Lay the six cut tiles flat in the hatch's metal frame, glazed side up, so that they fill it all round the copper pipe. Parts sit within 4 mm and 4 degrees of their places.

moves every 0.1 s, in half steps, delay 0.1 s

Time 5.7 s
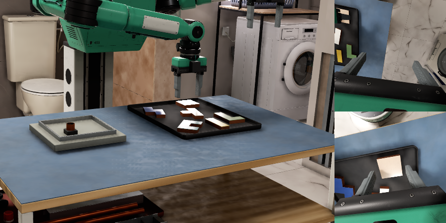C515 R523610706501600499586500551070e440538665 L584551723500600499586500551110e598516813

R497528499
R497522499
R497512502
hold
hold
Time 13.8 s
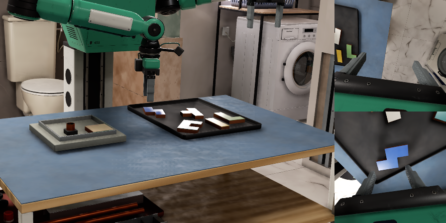C515 R491609678500600500518500402069e402534654 L584551723500600499586500551110e598516813

R499514506
hold
hold
R498498501
R498504501
R497516499
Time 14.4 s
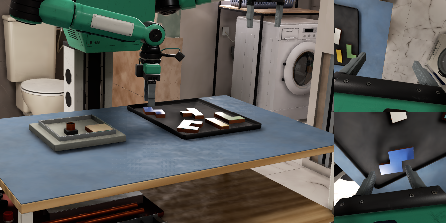C515 R492611678501600500518500402069e403535654 L584551723500600499586500551110e598516813

R496524498
R496522498
R497516499
hold
hold
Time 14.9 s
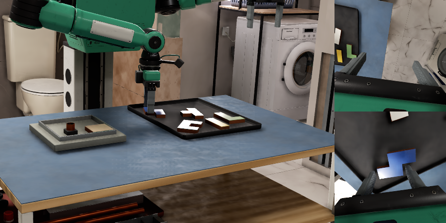C515 R491616678500600500518500402069e403538654 L584551723500600499586500551110e598516813

R498498501
hold
hold
hold
R497498499
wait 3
R497500499500500500460
R497500499500500500460
R497498502500500500460
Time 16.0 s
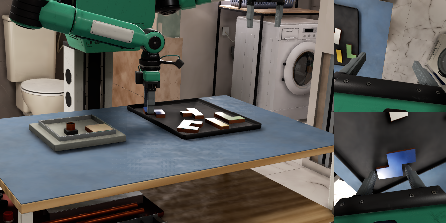C515 R491616678500600500518500402058e403538654 L584551723500600499586500551110e598516813

R497498502500500500490
R496486500500500500490
R494458494499500498490
R481434481499506498500e478462499
R458426455500522500500
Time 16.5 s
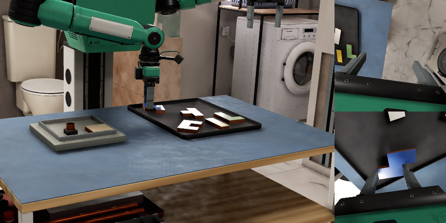C515 R490609676501600499516499401058e400533654 L584551723500600499586500551110e598516813

R440434433500538500500
R429450419500548500500
R425462412500556500500
R421474410500562500500
R421480410500564500500e429494511
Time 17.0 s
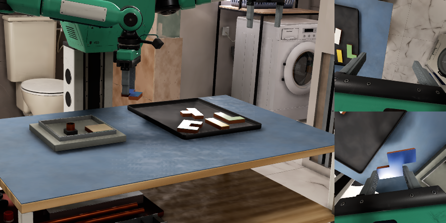C515 R472596654501600500471500404058e378528655 L584551723500600499586500551110e598516813

R423488409500566500500e433494513
R423496409498564501500e440498513
R423504409498560501500e449506512
R426512414500554500500e460508511
R433524426500542500500
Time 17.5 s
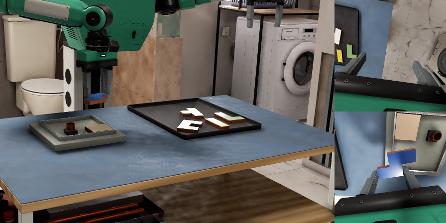C515 R452597630500600500424500435058e362528659 L584551723500600499586500551110e598516813

R447530441498530501500
R469534465498516501500
R485528483
R494512494497502499500
hold
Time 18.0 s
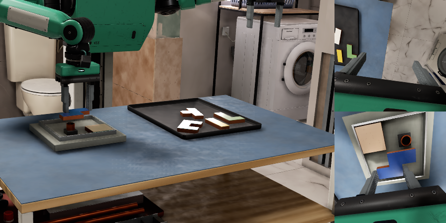C515 R444604621500600500415500447058e359532660 L584551723500600499586500551110e598516813

hold
hold
R499498503
hold
R500498504
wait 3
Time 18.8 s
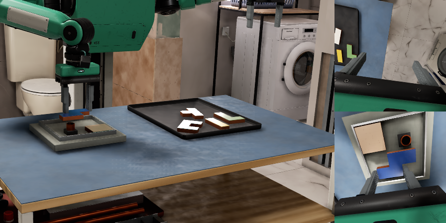C515 R444604621500600499415500447058e359532660 L584551723500600499586500551110e598516813

R499500503
R499504503
R499508503
R498508501
R498508501
R498508501
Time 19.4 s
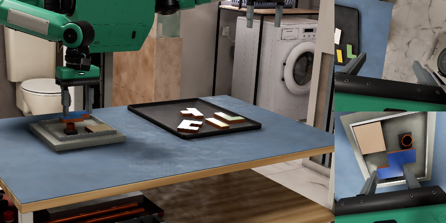C515 R444606621500600499415500447058e359533660 L584551723500600499586500551110e598516813

R498508501
R499508503
R499508503
R498508501
R498508501
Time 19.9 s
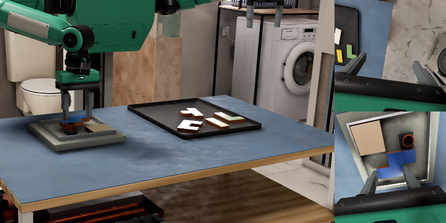C515 R444609621500600499415500447058e359534659 L584551723500600499586500551110e598516813

R498508501
R500508500
R501508502
R499506503
hold
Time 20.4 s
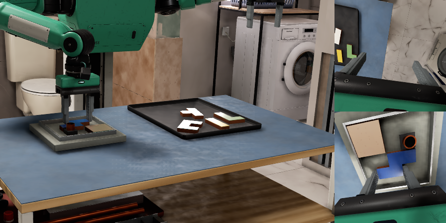C515 R444612621500600499415500447058e360535659 L584551723500600499586500551110e598516813

hold
R498500501500498500512
hold
hold
hold
R505484504
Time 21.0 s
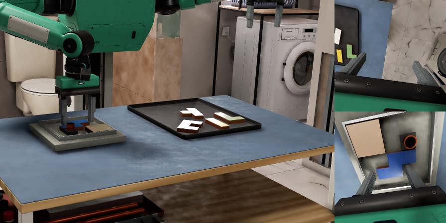C515 R444612621500600499416500446070e360535659 L584551723500600499586500551110e598516813

R515460505
R538444512500494500500
R572444522500484500500e561472484
R600452530500476500500e582476480
R613464532498470501500
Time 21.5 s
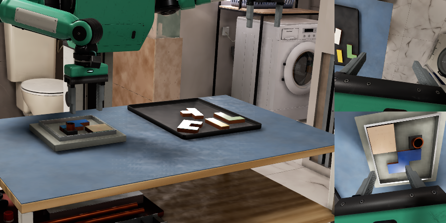C515 R455601624501600499420500440070e370530656 L584550723501600499586500551110e598516813

R614480533500464500500
R617488534500460500500
R616494532500460500500
R616502532500460500500
R617510534500460500500
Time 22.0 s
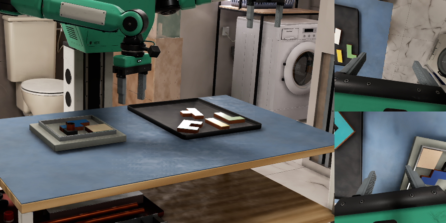C515 R487598632500600499445499417070e398530654 L584551723500600499586500551110e598516813

R614518533500462500500
R605526530500468500500e610520522
R591538526499474498500e602524524
R571542520499482498500
R541542513499490498500
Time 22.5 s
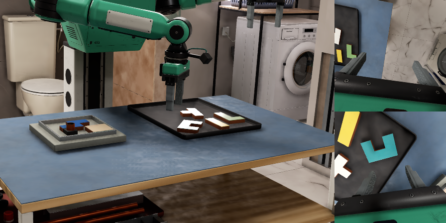C515 R513604639500600500470500405070e422534658 L584551723500600499586500551110e598516813

R515532505
R501516502
hold
hold
hold
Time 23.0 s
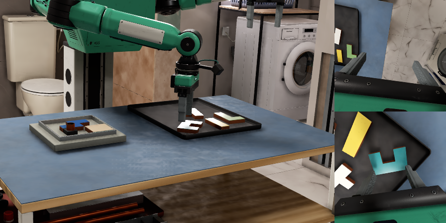C515 R519611641500600499475499403070e428538660 L584551723500600499586500551110e598516813

hold
hold
R494498499
hold
hold
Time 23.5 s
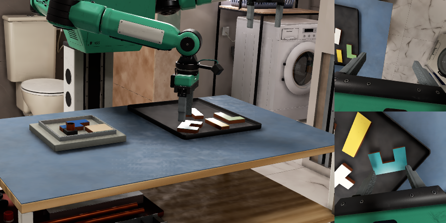C515 R519611641500600499475499403070e428538660 L584551723500600499586500551110e598516813

hold
R497498499500500500530
hold
hold
R497498502
R498504501502498499500
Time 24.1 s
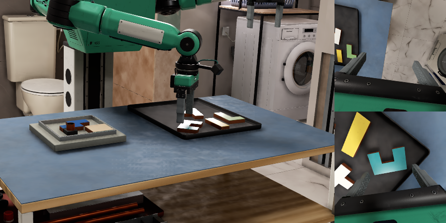C515 R519611641500600499475499403100e428538660 L584551723500600499586500551110e598516813

R500516500502496499500
R501524502500496500500
R499522503500496500500
R499514503
R498506501
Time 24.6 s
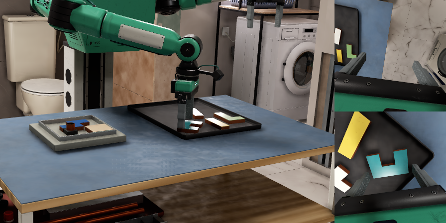C515 R519615641500600500477500403100e429541660 L584551723500600499586500551110e598516813

hold
hold
R497498502500500500460
R497498502500500500460
R497498499500500500460
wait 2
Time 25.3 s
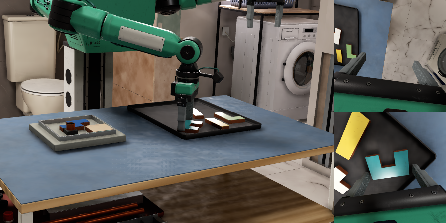C515 R519616641500600500478500403096e429541660 L584551723500600499586500551110e598516813

R497498502500500500460
R497498502500500500490
R497498502500500500490
R497494502500500500490
R494472501
R487444498500504500500
R458430493499528498500
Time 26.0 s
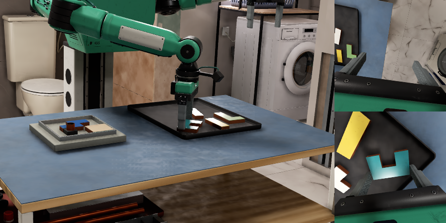C515 R519612641500600500477500403088e427538660 L584551723500600499586500551110e598516813

R429432487499558498500
R414446482502574499500
R417464483503580501500
R425478485501580502500
R429484487500580500500
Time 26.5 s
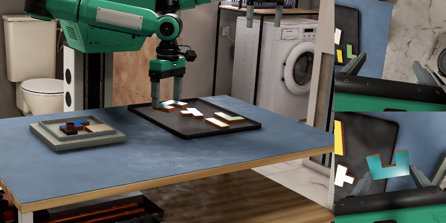C515 R503600637501600500434501425088e411531655 L584550723500600499586500551110e598516813

R429488487500580500500e440482494
R429490487500580500500e446486496
R431492486500580500500e447494497
R432496488500580500500e448496499
R431500486500580500500
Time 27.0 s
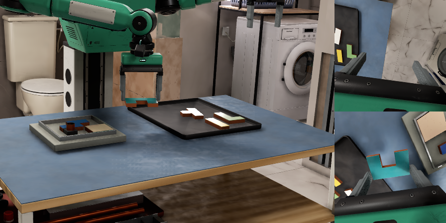C515 R483597633501600500400501498088e390527654 L584551723500600499586500551110e598516813

R431502486500580500500
R426508487501580502500
R422512487501580502500
R421522485500574500500
R423530486500566500500e445510510
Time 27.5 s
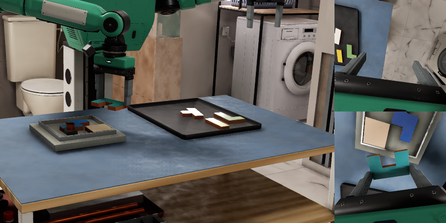C515 R466599629500600500420500561088e376527655 L584551723500600499586500551110e598516813

R442536489500546500500e460512508
R468534494500524500500e483514503
R487522498e502508499
Re506502499
hold
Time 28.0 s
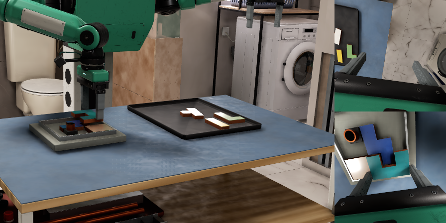C515 R453608627500600500447500585088e367530657 L584551723500600499586500551110e598516813

hold
hold
hold
R501498502
R502498503
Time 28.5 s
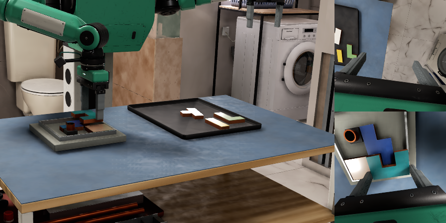C515 R453607627500600500447500585088e367530657 L584551723500600499586500551110e598516813

hold
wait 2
R498500501
R499502503500502500500
R499504503
R500504500
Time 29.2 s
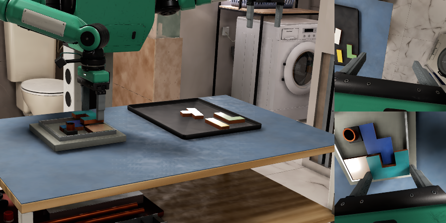C515 R454608627500600500447500585088e367530657 L584551723500600499586500551110e598516813

R500506500
R498506501
R498506504
R498504501
R498504501
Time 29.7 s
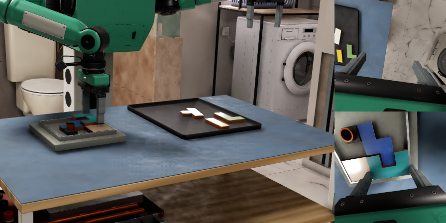C515 R454610627500600500447500585088e367531657 L584551723500600499586500551110e598516813

hold
hold
hold
R499498503500500500510
R499498503500500500505
hold
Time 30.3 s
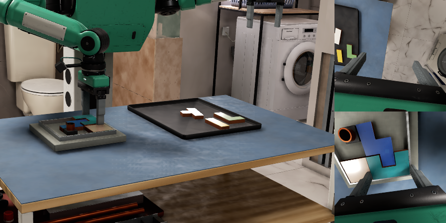C515 R454611627500600500447500585097e368531657 L584551723500600499586500551110e598516813

R498498501
R504486502
R515462505
R541446513
R576446521
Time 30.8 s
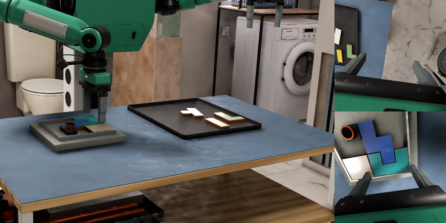C515 R456606627500600500447500585093e370529657 L584551723501600499586500551110e598516813

R602458529
R616468532500502500500
R618480531
R618486531
R617492534e615500507
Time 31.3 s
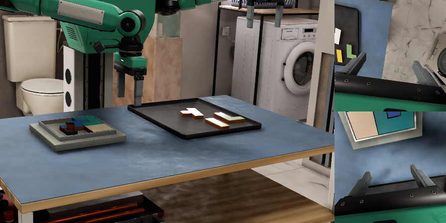C515 R485597635500600500448500585093e397527654 L584551723500600499586500551110e598516813

R616498532499502498500e619500514
R616504532
R619508533
R615512530500502500500
R615518530
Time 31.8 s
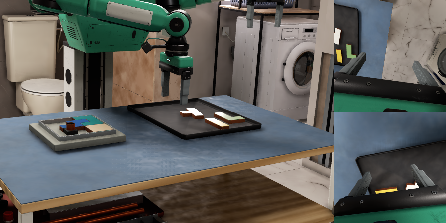C515 R517598643500600500449500586093e429529661 L584551723500600499586500551110e598516813

R607528529
R596536526
R571542520
R541542510
R517532504
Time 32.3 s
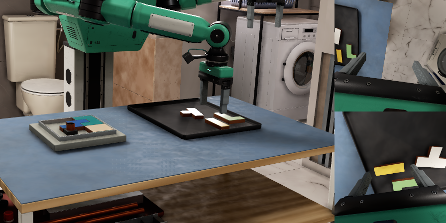C515 R542607650499600501450499586093e453538674 L584551723500600499586500551110e598516813

R502514499
hold
R496498500
hold
R497498502499502498507
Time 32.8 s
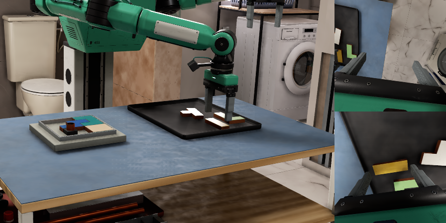C515 R544611650500600500450500586093e454539674 L584551723500600499586500551110e598516813

hold
R496498500502500499500
hold
R497502502
R498514504499500498500
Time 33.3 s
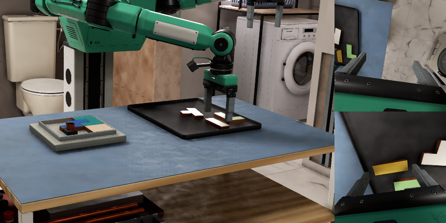C515 R543611650500600501450500587100e453540674 L584551723500600499586500551110e598516813

R497524502
R496524500
R496514500
R497504502
hold
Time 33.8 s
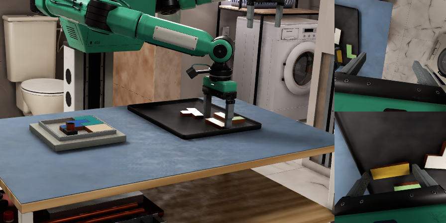C515 R543616650501600500450500587100e453542674 L584551723500600499586500551110e598516813

R497498502
hold
hold
hold
R496496500
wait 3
R496498500500500500460
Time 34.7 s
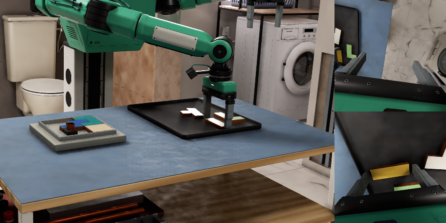C515 R543616650501600500450500587100e453542674 L584551723500600499586500551110e598516813

R496498500500500500460
R497498502500500500460
R497498502500500500490
R494484501500500500490
R486458497500500500490
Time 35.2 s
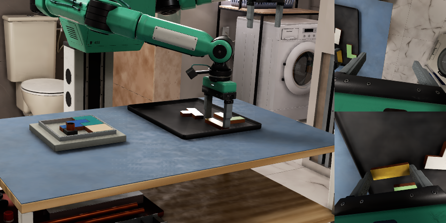C515 R543615650501600500450500587087e453542674 L584551723500600499586500551110e598516813

R464436487
R428434474
R402444462
R386456455
R384468456502498499500
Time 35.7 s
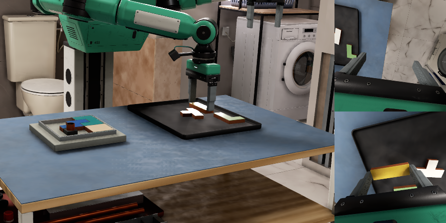C515 R524601642501600500450501587087e432531662 L584551723500600499586500551110e598516813

R383474454
R380478454
R380482454
R380488454499498503500
R379490452e408488491
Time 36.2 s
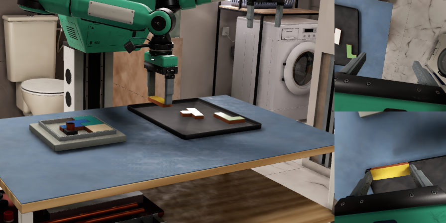C515 R494596630501600500449501586087e403527655 L584551723500600499586500551110e598516813

R382492453
R383494454
R380498454
R383502454500498500500
R383506454
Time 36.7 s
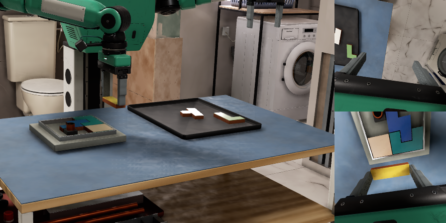C515 R462595617501600500448501585087e376527656 L584551723500600499586500551110e598516813

R384510456
R389514457
R400522460e448506515
R420528469e462510511
R448528480
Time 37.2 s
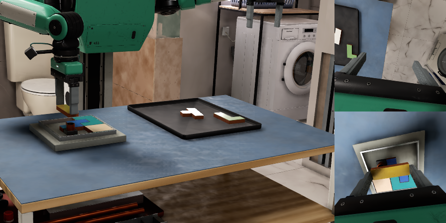C515 R435601606501600500448501585087e359530660 L584550723500600499586500551110e598516813

R473524491
R490514499499498503500
hold
R499496503500500500500
R499496503
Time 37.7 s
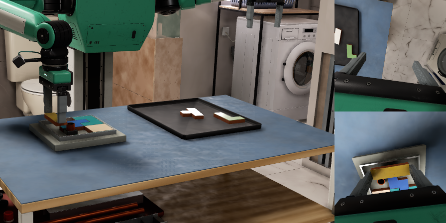C515 R432604605500600500447500585087e357531660 L584551723500600499586500551110e598516813

R498498501
R500504500
R500508500
R499508503
R499506503
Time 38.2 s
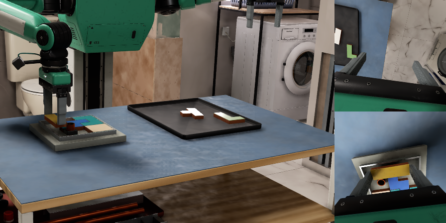C515 R432606604500600500447500585087e357532660 L584551723500600499586500551110e598516813

R499506503
R499508503
R498508501
R498508501
R499506503
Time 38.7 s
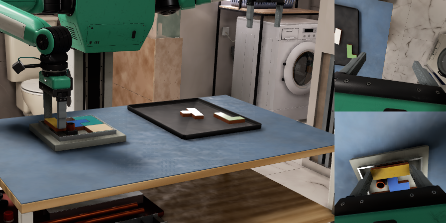C515 R432609604500600500447500585087e358533660 L584551723500600499586500551110e598516813

R499506503
R501506502
R500508500
R498508501
R499506503
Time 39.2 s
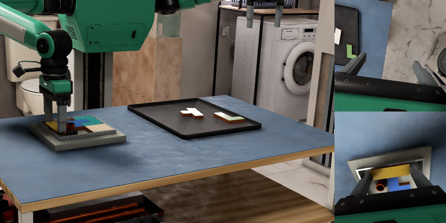C515 R432611604500600500447500585087e358534660 L584551723500600499586500551110e598516813

hold
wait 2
R498498501500498500500
R498498501500498500513
hold
hold
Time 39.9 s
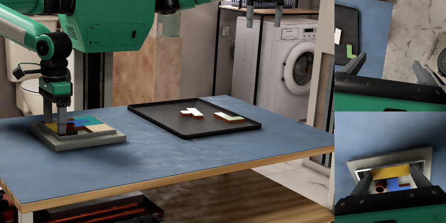C515 R432612604500600500447500585100e358534660 L584551723500600499586500551110e598516813

hold
R502494503
R512476509
R527454517
R556448534
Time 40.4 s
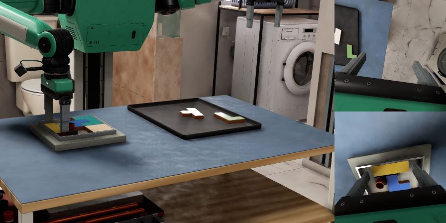C515 R434607606500600500447500585100e359532660 L584551723501600499586500551110e598516813

R586454548e550478486
R603466557500502500500e567478483
R607474559
R607482559500502500500
R607484559
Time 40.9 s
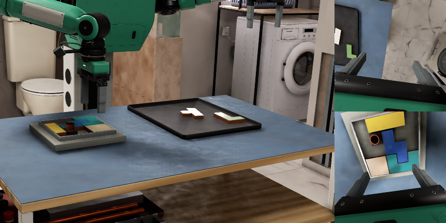C515 R461599620500600500448500585100e374528656 L584551723500600499586500551110e598516813

R608488561
R608492561502502499500
R608496561e595498498
R608496561499502498500e600498502
R607498559499502498500e603502507
